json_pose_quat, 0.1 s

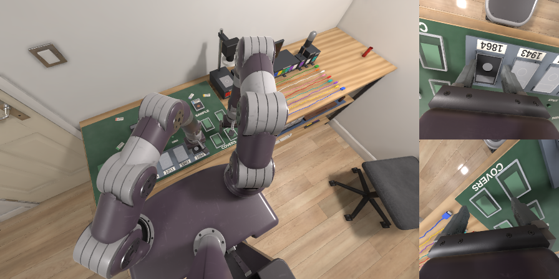R 332 -331 881, 0 0 -100, 46 89 0, 94. L 339 -127 850, 1 0 -100, 0 100 0, 57. Base. Head -27 63. Camera -2 -32 1647, 40 -21 -89, -46 -89 0
{"right": {"position": [0.332, -0.331, 0.881], "rotation": [0.002, 0.235, 0.972, 0.001], "gripper": 0.094}, "left": {"position": [0.339, -0.127, 0.850], "rotation": [0.003, 0.000, 1.000, 0.000], "gripper": 0.057}, "base": [0.000, 0.000, 0.000], "head": [-0.479, 1.106]}

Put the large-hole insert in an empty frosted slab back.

{"left": {"position": [0.360, -0.108, 0.863], "gripper": 0.063}}
